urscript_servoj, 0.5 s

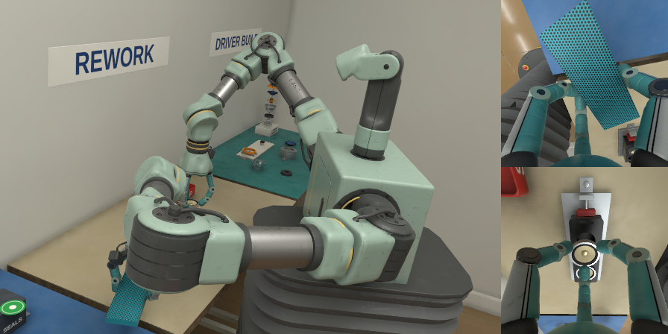R joints -36 132 16 126 -91 58 89, 377 -335 93, 1 -1 -100, -59 81 -1, 39, tips 0 -27 146, 24 14 146, -24 14 147. L joints 99 31 -98 118 -118 99 52, 427 105 94, 5 0 -100, 100 -8 5, 38, tips 0 56 146, 6 -11 141, -7 -11 141. Torso joints 292. Base. Camera 321 923 689, -7 -93 -35, -99 2 14
servoj([-0.6232, 2.3110, 0.2764, 2.2074, -1.5866, 1.0158, 1.5516]) # right
rq_move(185) # right
set_thumb([0.000, -0.027, 0.146]) # right
set_index([0.024, 0.014, 0.146]) # right
set_middle([-0.024, 0.014, 0.147]) # right
servoj([1.7262, 0.5442, -1.7189, 2.0648, -2.0676, 1.7328, 0.9026]) # left
rq_move(186) # left
set_thumb([0.000, 0.056, 0.146]) # left
set_index([0.006, -0.011, 0.141]) # left
set_middle([-0.007, -0.011, 0.141]) # left
set_torso([0.292])
set_base([0.000, 0.000, 0.0000])

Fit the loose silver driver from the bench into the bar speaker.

servoj([-0.6456, 2.3090, 0.2695, 2.2241, -1.6143, 0.9918, 1.5878]) # right
rq_move(211) # right
set_thumb([0.000, -0.019, 0.144]) # right
set_index([0.013, 0.008, 0.142]) # right
set_middle([-0.013, 0.007, 0.142]) # right
servoj([1.7268, 0.5444, -1.7187, 2.0664, -2.0681, 1.7332, 0.9039]) # left
rq_move(213) # left
set_thumb([0.000, 0.010, 0.132]) # left
set_index([0.005, 0.016, 0.132]) # left
set_middle([-0.007, 0.015, 0.132]) # left
set_base([0.000, 0.000, -0.0001])
